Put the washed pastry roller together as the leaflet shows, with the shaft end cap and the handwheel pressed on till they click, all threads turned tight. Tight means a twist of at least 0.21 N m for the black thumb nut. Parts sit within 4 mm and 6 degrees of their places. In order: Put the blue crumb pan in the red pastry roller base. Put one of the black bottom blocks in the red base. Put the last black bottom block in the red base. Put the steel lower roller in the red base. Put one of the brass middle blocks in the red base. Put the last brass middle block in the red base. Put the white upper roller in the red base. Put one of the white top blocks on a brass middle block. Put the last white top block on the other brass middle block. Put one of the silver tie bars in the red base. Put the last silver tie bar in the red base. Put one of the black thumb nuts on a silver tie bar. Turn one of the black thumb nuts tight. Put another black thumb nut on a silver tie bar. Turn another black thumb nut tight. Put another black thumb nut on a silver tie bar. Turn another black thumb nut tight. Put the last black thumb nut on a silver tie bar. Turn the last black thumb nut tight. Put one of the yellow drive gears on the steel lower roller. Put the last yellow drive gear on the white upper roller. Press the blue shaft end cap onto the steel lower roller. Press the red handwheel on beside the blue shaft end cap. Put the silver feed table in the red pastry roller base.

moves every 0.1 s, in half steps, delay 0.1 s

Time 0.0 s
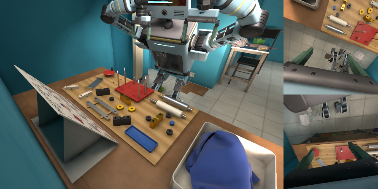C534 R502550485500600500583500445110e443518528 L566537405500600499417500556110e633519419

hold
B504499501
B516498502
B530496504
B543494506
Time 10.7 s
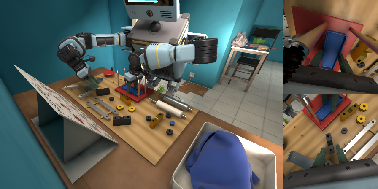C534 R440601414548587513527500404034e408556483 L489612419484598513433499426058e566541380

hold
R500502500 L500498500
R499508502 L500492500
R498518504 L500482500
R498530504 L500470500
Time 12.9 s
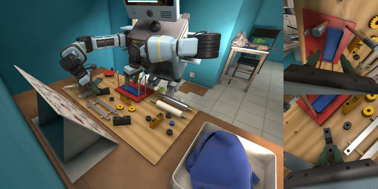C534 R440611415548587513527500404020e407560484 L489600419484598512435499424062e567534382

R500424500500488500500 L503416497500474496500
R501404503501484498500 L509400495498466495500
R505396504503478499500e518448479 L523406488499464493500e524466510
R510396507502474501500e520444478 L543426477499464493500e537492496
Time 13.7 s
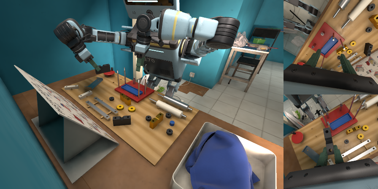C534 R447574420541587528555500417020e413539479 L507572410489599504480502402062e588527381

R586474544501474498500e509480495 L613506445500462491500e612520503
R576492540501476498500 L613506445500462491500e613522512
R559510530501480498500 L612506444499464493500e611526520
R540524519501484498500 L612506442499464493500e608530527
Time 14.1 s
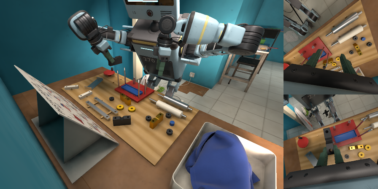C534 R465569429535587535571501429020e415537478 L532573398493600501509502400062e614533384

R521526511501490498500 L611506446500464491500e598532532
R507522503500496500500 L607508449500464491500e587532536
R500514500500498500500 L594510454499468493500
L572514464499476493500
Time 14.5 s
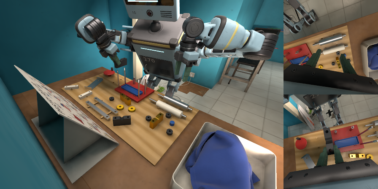C534 R469574431533587538575500434020e415539477 L553574387497600500533501406062e630538389

R500502500 L548514475500484496500
L525512487499492497500
L511510496
hold
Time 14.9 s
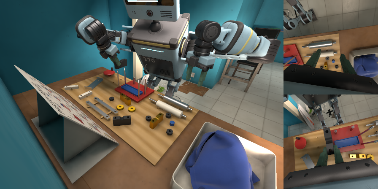C534 R469575431533587538575500434020e415539477 L565577381500600499546499411062e638544394

hold
hold
R498502499
R498504499
R498506499
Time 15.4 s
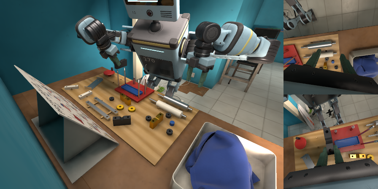C534 R469575430533587538575500434020e415539476 L565577381500600499546499411062e638544394

R500508500
R500510500
R500510500
R500510500
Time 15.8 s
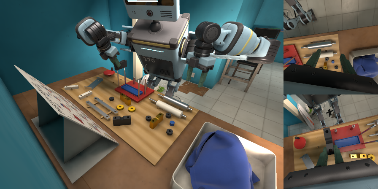C534 R468577430533587538575501434020e415541476 L565577381500600499546499411062e638544394

R500510500
R500510500
R500510500
R500510500
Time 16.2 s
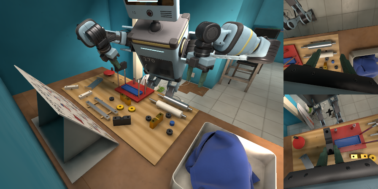C534 R468580430533587538575500434020e414542476 L565577381500600499546499411062e638544394

R500508500
R500508500
R500510500
R500510500
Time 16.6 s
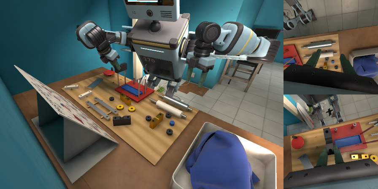C534 R468581430533587538575500434020e414543476 L565577381500600499546499411062e638544394

R500508500
R500506500
hold
hold
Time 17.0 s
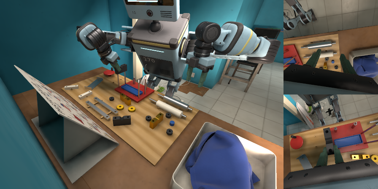C534 R469583430533587538575500434020e414544476 L565577381500600499546499411062e638544394

hold
R500510500
R500522500498498499500
R500536500
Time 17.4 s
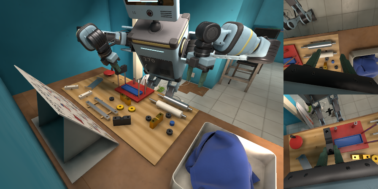C534 R469586430533587538576500435020e414545476 L565577381500600499546499411062e638544394

R500544500e498514499
R500550500
R500550500
R500552500
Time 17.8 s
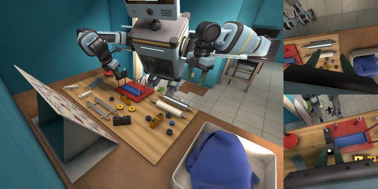C534 R469597430533587538576500435020e413550476 L565577381500600499546499411062e638543394

R500548500
R500544500
R500536500
R500524500
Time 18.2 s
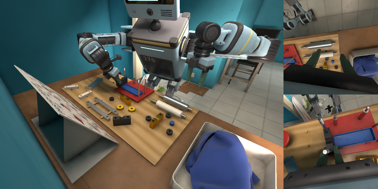C534 R469605430533587538576500435020e413554476 L565577381500600499546499411062e638543394

R500514500499500502500
hold
hold
R500500500500500500512 L501500498500500500532
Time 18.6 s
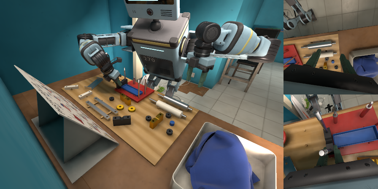C534 R469608430532587537576500435020e413556476 L565577381500600499546499411062e638543394

hold
L500500500
hold
L498500499500498500500
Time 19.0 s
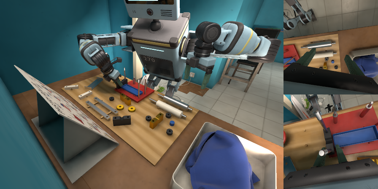C534 R469608430532587537576500435032e413556476 L565577381500600499546499411094e639543394

R500492500 L490502498500496500500
R500480500 L479504493497492501500
R500458500497500501500 L460510487495484502500
R498436499494498504500 L439516480491474505500
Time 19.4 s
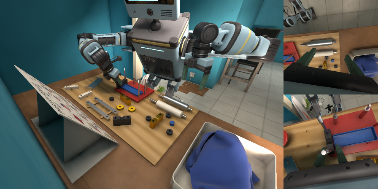C534 R469603430532587537576500435032e413554476 L560578379499600497552498415094e635542391

R497412497491496507500 L418520473489466506500
R496398498490496509500e504434506 L403524467486460507500
R489396504487496510500 L397526466485458509500e415480465
R479406513484496511500 L395526465485458509500e409480469
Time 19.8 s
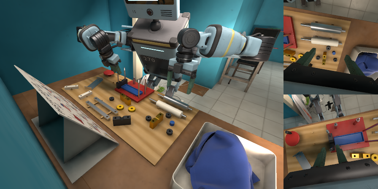C534 R467582430525592530578499437032e413541479 L540583373497599487575494434094e618538384

R462432532484496513500 L397524466485458509500e400484474
R442458547484494513500 L395526465485456509500
R425484561484494511500 L396526463485456509500
R412500573486494511500 L398526464485458509500
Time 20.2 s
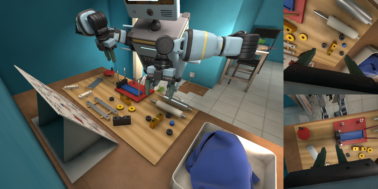C534 R456572440515597518580499440032e407536493 L517589365497597475592493462094e596536379

R407510579485494513500e458514617 L397526466485458509500
R408512580484496513500 L397524466485458509500
R412512577484496511500 L403526467486458507500
R414514572486494511500 L411528470486460507500
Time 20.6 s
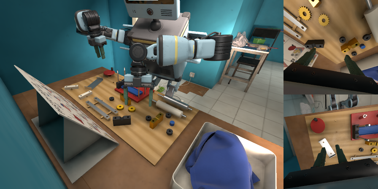C534 R438574456507599508582499443032e400539513 L497594358500594466599496490094e577537379

R431516557489496510500 L426526474487468505500
R450516544492498508500 L447524481491478505500
R472512525496498505500 L471518487495488502500
R486510511 L488512493497494501500
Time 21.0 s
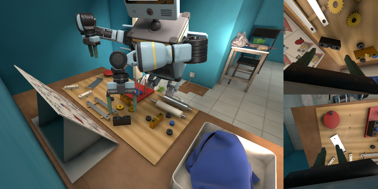C534 R424577468500600500584500445032e399547536 L483600354506591460599499512094e556542383

L497506497
hold
hold
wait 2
L500508500
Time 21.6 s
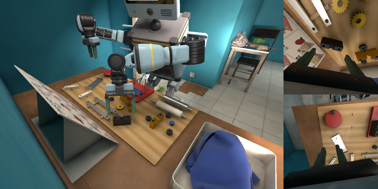C534 R423578468500600500584500445032e399547537 L482600353505591459599500513094e555543384

L500518500
L499532502498502499500
L497540501
L497538501
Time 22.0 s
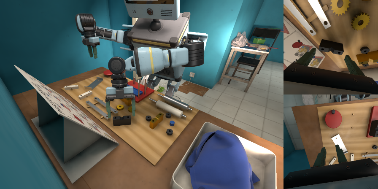C534 R423578468500600500584500445032e399547537 L482607353505591458599500512094e555546383

L500532500
L500520500499500502500
L500510500
L500504500
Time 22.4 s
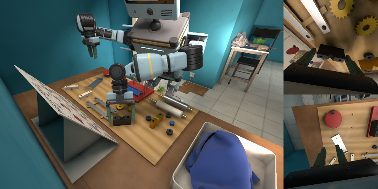C534 R423578468500600500584500445032e399547537 L482611353505591458599501512094e555548383

hold
hold
L502500501500500500478
Le497492501
L500500500
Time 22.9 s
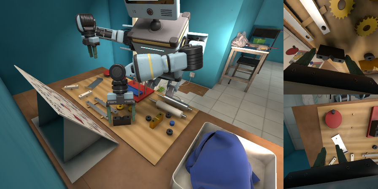C534 R423578468500600500584500445032e399547537 L482612353505591458599500512086e555548383

hold
hold
L500492500
L501482503500502500504
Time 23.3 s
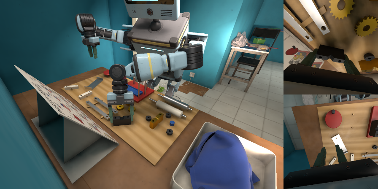C534 R423578468500600500584500445032e399547537 L482611353505591458599500512079e555547383

L503468508500510500500
L506456516500520500500
L511446529500532500500
L516440538500544500500
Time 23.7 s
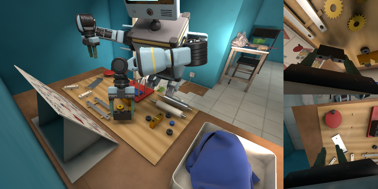C534 R423578468500600500584500445032e399547537 L483604356500591458600500501079e558544382

L519438546500552500500
L520440550501556498500
L521442553501560498500
L521440553500560500500e562470498
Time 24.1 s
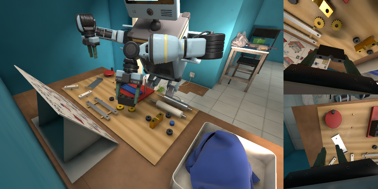C534 R423578468500600500584500445032e399547537 L488589368482591462590499456079e574535380

L523440553500558500500
L522442555503558499500
L523442553503560499500
L523442553500560500500
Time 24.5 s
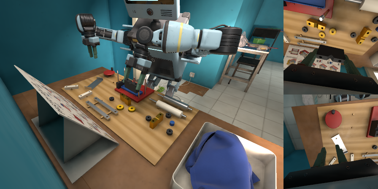C534 R423578468500600500584500445032e399547537 L493576380468591474561499421079e586531380

L524442556500558500500
L524442556501558498500
L524440556500560500500e528490506
Re501494503 L525442557502560501500e524490506
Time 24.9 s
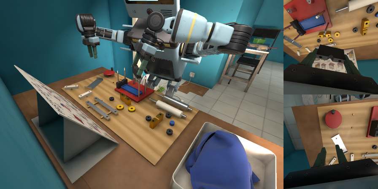C534 R423578468500600500584500445032e399547537 L498563393460591490520498402079e594529381

L525452552503560499500
R500500500 L521466546501558498500
L516494538500558500500
L512522527500558500500
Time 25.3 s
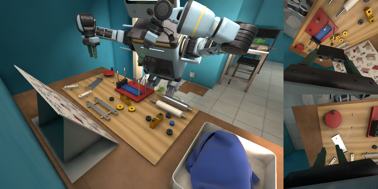C534 R423578468500600500584500445032e399546537 L503557403460591508475498403079e596531380

L508550517503556499500
L503566508503552499500e493548486
L503564503500542500500e498538490
L501552503499530502500
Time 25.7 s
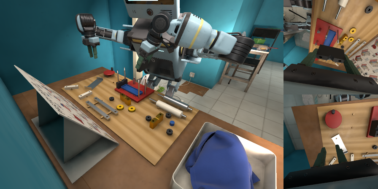C534 R423578468500600500584500445032e399547537 L504568406466591523443500418079e595538378

L502536501500518500500
L502522501500508500500
L500510500
hold
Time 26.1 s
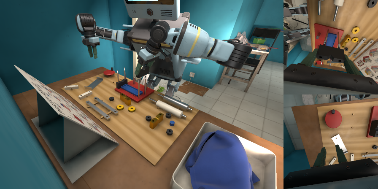C534 R423578468500600500584500445032e399546537 L504575406469591526433499425079e595544377

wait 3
L500500500
L499504502499500497500
L499508502
L497508501
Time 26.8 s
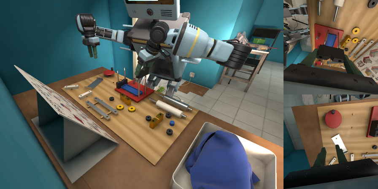C534 R423578468500600500584500445032e399546537 L504576406470592526434499425079e594544377

L500510500
L500510500
L500510500
L500510500
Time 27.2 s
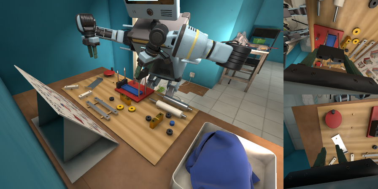C534 R423578468500600500584500445032e399546537 L504578406470592526434499425079e594545377

L500510500
L500510500
L500510500
L500510500
